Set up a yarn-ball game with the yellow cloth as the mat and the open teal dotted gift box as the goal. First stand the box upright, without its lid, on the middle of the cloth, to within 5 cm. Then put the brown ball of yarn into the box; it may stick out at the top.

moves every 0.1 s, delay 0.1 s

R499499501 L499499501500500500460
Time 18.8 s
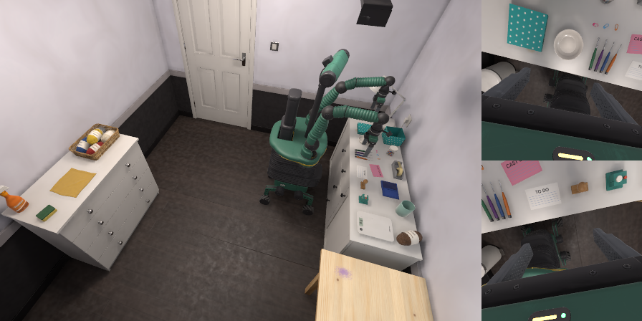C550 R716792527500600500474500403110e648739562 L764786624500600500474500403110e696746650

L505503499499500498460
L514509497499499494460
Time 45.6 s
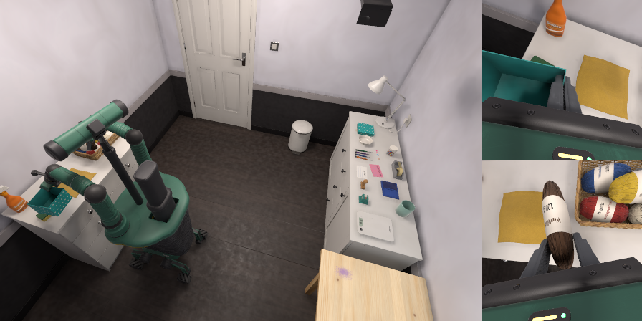C550 R240794530450587500503502600042e345739498 L215794444437576512519500598001e326740400

R502499500491515498500 L495507547500514500500
R502499500490516498500 L495507551500515500500
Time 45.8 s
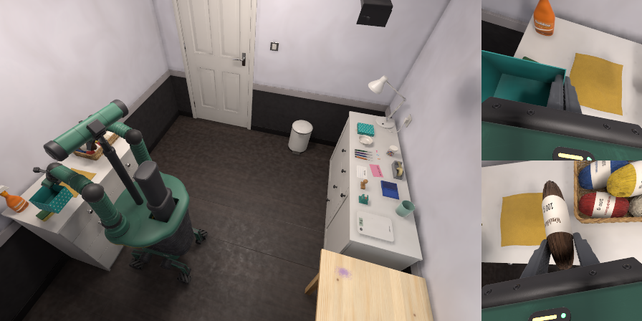C550 R240794530452588499513508599042e344739498 L213796453438577517527500596001e321739402

R502498499490516498500 L496507553500515500500
R501498499491516497500 L496507553500515500500
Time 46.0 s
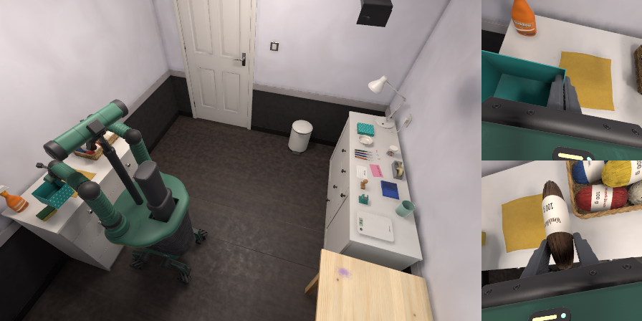C550 R240794530453588498525515596042e343739498 L212798464441577524538500593001e315739405

R501499499491516497500 L495508553500515501500
R502499499490516498500 L496508553501516501500
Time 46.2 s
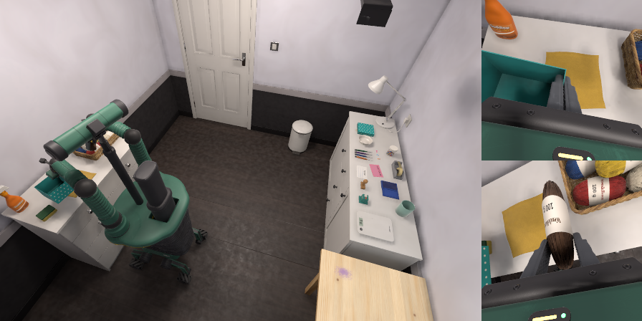C550 R240794530455589498537521590042e341739499 L211800476444577530547501588001e309739409

R502498499490516498500 L496508552501516500500
R502498499491516498500 L496510552501516500500
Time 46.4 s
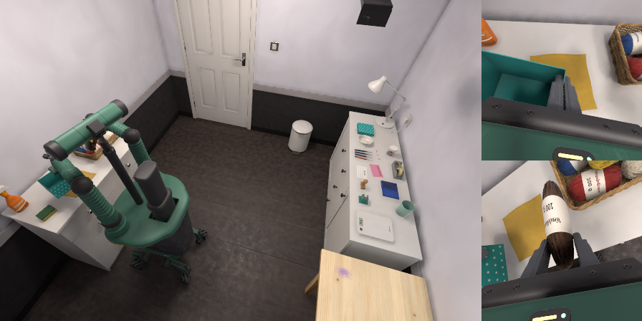C550 R241794530456590497548527583042e341739499 L209802487447577536557501582001e303740413

R501499498491516498500 L496514551501517500500
R501498498490516498500 L496519546501517501500
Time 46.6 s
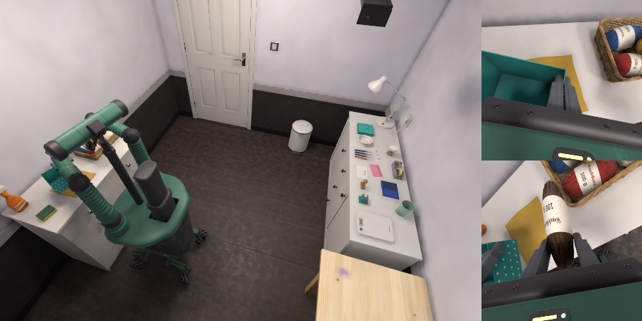C550 R241794530458591496559531575042e340739499 L208805499452577542566500575001e296742418

R501498499490516498500 L498525540501517501500
R502498499491516498500 L500534526501517500500
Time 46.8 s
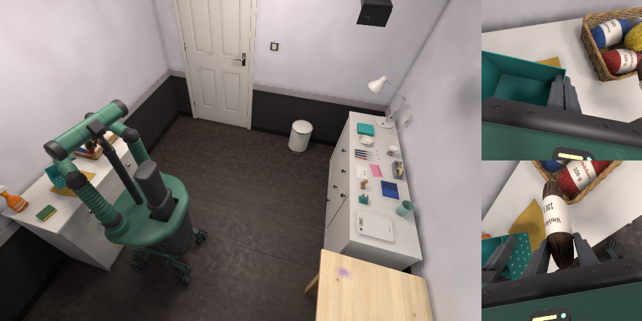C550 R241794530459591494568535565042e339739500 L207810508458577548575500566001e289745422

R501498498492515498500 L502539511500515500500
R501498497493511498500 L502534501501509500500
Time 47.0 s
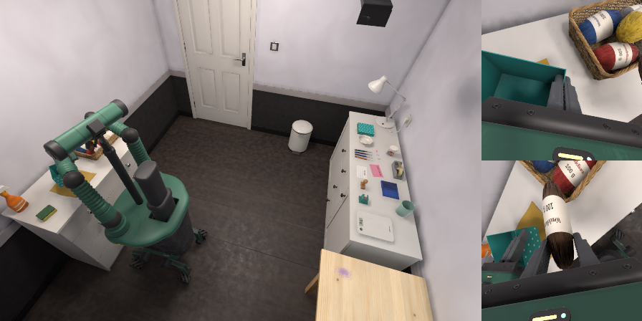C550 R241794530460591493576538553042e338739500 L207818513464577553583500556001e284747423

R502498498495508499500 L502525498501505500500
L501518498
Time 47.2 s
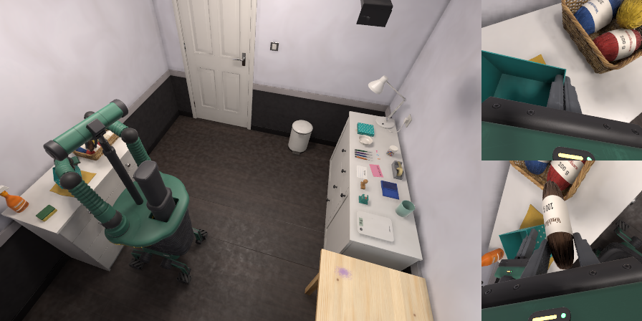C550 R241794530461592491580539546042e338739500 L207825514467577555586500551001e281749423

L501513499
R501498499500500500500 L501506498
